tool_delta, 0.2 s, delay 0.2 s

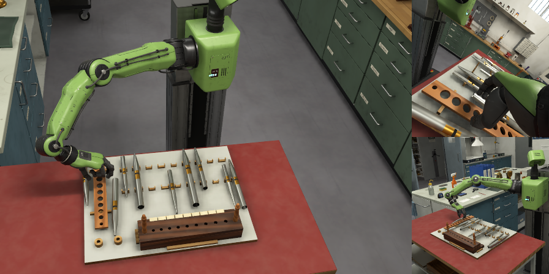R -295 1197 1057, 14 99 4, 97 -15 19, 49, tips 15 15 124, 24 79 126, 7 79 125, -10 40 66. Base. Camera 2167, 4 68 73, 100 -6 0

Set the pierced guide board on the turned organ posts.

R499500503500500500501t500500500i500500500m500500500r500500500 B500500500
